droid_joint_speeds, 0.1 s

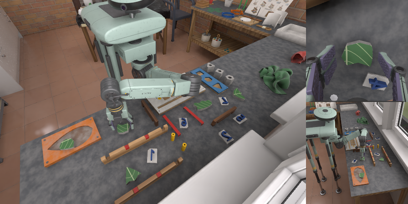R joints -17 105 67 118 65 102 94, 494 -274 44, 0 0 -100, -35 -94 0, 78. Torso joints 414. Base. Camera 892 -334 638, -57 34 -75, 54 84 -2

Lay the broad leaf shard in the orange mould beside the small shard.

[-0.02, -0.07, 0.10, 0.08, 0.10, -0.07, -0.01, 0.35, 0.000, 0.000, 0.000, 0.00]
